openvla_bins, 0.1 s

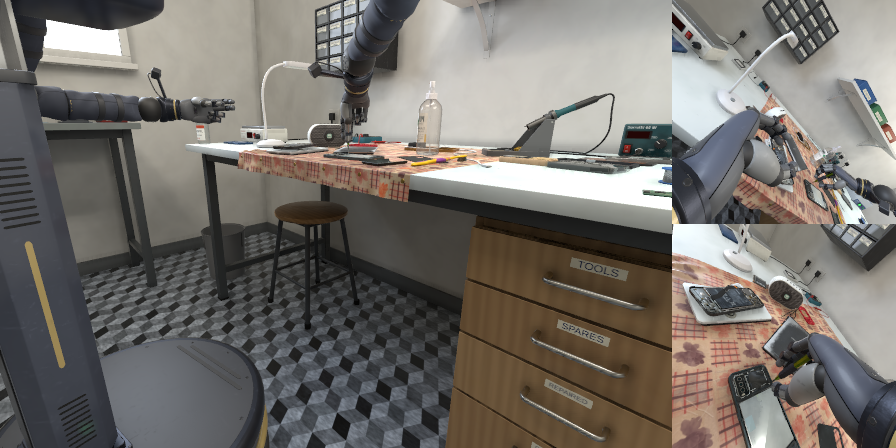R 32 -244 943, -2 89 45, -1 -45 89, 23, tips 15 28 124, 24 66 126, 6 66 125, -10 40 66, -21 39 60. L -338 -366 1042, 95 9 -31, -33 28 -90, 35, tips 15 -22 124, 24 -72 125, 6 -72 125, -10 -40 66, -22 -39 59. Base. Camera 856, 0 -96 -29

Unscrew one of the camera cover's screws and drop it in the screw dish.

128 128 128 128 153 136 60 128 128 128 128 128 128 128 128 128 128 128 128 128 128 128 128 128 128 128 128 128 92 128 128 128 128 128 128 128 128 128 128 128 128 128 128 128 128 128 128
